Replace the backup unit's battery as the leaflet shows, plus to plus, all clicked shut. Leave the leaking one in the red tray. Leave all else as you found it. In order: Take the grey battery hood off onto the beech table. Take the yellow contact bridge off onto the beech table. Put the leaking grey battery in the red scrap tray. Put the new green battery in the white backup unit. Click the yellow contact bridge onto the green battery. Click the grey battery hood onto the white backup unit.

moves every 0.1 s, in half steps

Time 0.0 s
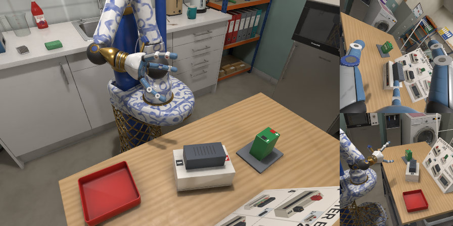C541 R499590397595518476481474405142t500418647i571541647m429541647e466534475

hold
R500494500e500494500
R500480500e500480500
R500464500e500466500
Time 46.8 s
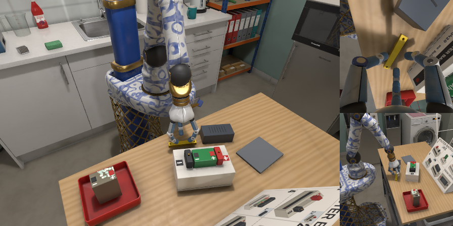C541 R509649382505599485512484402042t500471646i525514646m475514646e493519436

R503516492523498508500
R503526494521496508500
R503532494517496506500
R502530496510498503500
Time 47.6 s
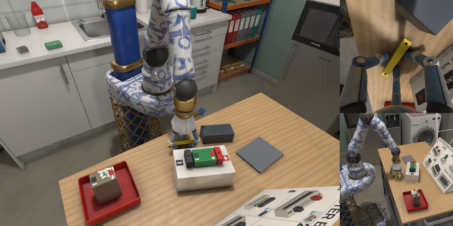C541 R510656381500600500514500401041t500472646i525514646m475515646e499525424

Rt500506499i491495497m509495497
R500506500t500507498i490495496m510494496
R500500500t500498501i504502501m496502501
R500496500t500494502i507504503m493504503
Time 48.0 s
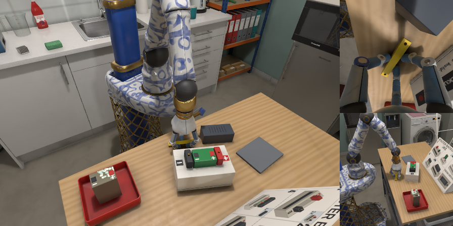C541 R510656381500600500514500401031t500475645i520512644m480512644e498525424

R498494502t500493503
Rt500495502
R500498500t500499500
Rt500501499
R500500500t500506499i496498500m504498500
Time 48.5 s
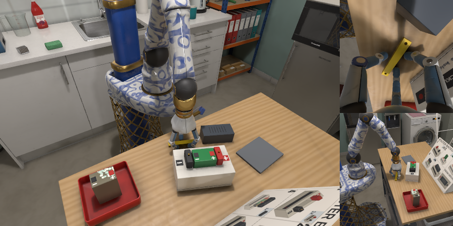C541 R510655382500600500514500401042t500470646i525514647m476514646e498524425

Rt500511500i491495500m508495500
Rt500511500i490494500m510494500
Rt500511500i491495500m509494500
Rt500503498i495497497m505497497
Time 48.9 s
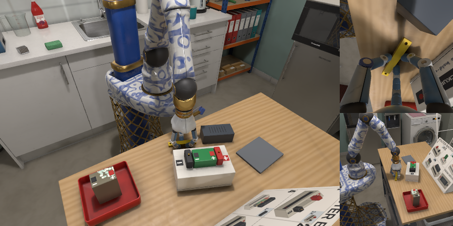C541 R510655382500600500514500401023t500480648i516510648m483510648e498524425

Rt500509495i489493493m511493493
Rt500515491i483488488m517489488
Rt500516492i486489491m513490491
Rt500516492i487489492m512490492
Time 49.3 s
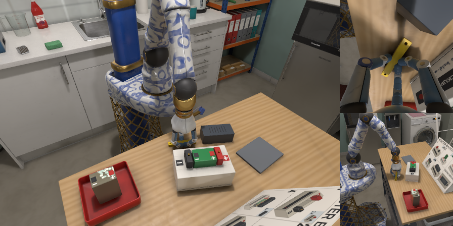C541 R510655382500600500514499401012t500480646i506509642m493509642e498524425

Ri491490493m509490494
hold
hold
R500486500
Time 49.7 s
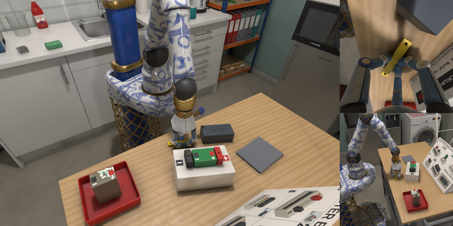C541 R510655382500600500514500401011t500480646i506509642m494509642e498524425

R500468500
R498442502
R500418500
R502402498
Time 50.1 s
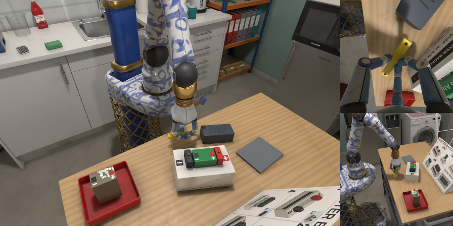C541 R510641382501600499514499401011t500480646i506509642m494509642e494520434

R505396489
R513402468504502502500
R522418445506502501500
R534446422506502501500
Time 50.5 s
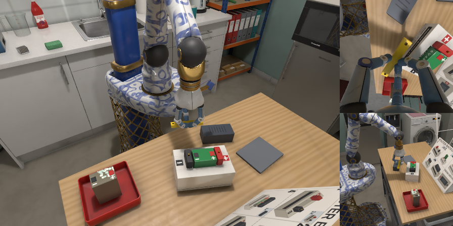C541 R513621373500600501513501401011t500480646i506509642m494509642e492518441

R540472407506502501500
R543490401506502501500
R541502403504504500500
R532512424504504500500
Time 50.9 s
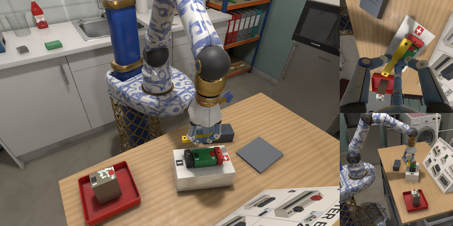C541 R522620353499600506511506401011t500480646i506509642m494509642e500525423

R522520447
R513520472
R505516491
hold
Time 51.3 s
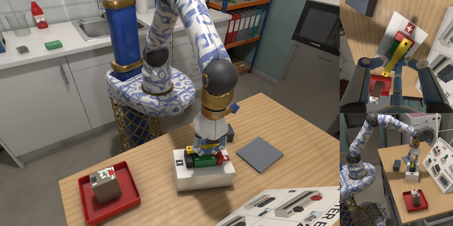C541 R524623348499600507511507401011t500480646i506509642m494509642e503530416

R500502500
hold
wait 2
R500504498500498500500
R500506498500496498500
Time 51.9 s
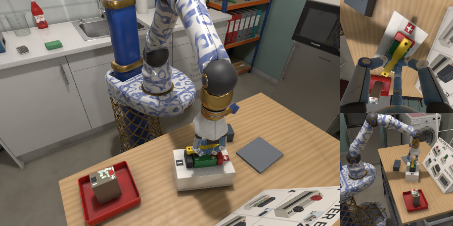C541 R524624347500600506511506401011t500480646i506509642m494509642e503530415

R502508498
R502510500
R500512500
R500512500
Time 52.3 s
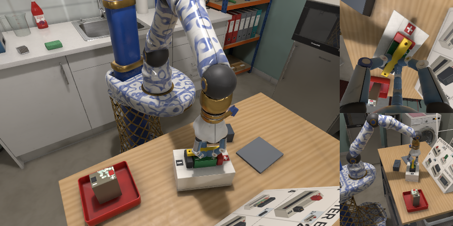C541 R524626347500600506512506401011t500480646i506509642m494509642e503531415

hold
R500502500502500500500
Rt500516493i492489494m509489493
hold
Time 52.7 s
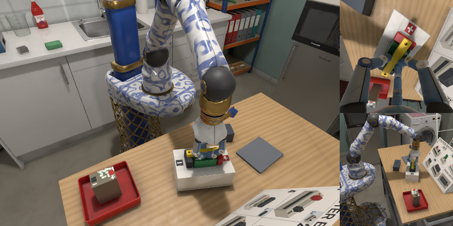C541 R524627347500600507513507401011t500480646i506509642m494509642e503531414

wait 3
R502500500
hold
hold
R500506502t500519490i489487490m513487489
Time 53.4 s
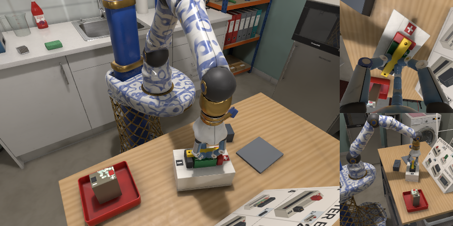C541 R524627347500600507512507401011t500480646i506508643m493508642e503531414

R500512502t500527484i480482481m521483480
R500516500t500528484i479482480m522482479
R500522500t500529483i479481479m523481479
R502526500i479481480
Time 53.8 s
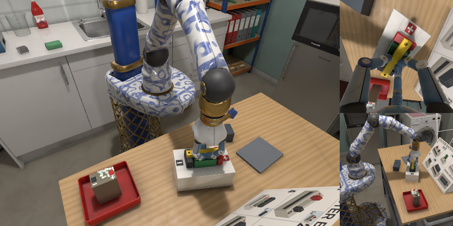C541 R524628347501600507513507401010t500481646i505508642m494508641e503532413

R502530500i478482480m522482481
R502530500
hold
hold
R502520500
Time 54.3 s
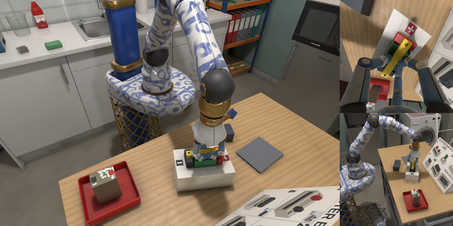C541 R524628347501600507513507401010t500481645i505509641m495509641e503532413

R502512500500500500500
R502504500
R502496500
R502496500
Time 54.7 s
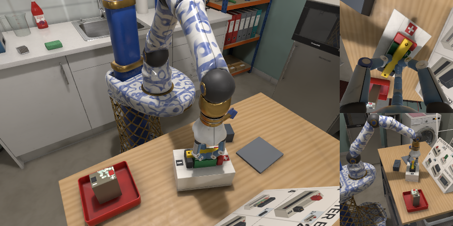C541 R524628347500600507513507401010t500481645i505509642m495509642e503532414

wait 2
Rt500515493i488490491m512490491
R502500500t500499500i499500500m501500500
Ri501500500m499500500
Rt500499500i501501500m499501500
Rt500499500i502501500m499501500
Rt500498500i502501500m498501500
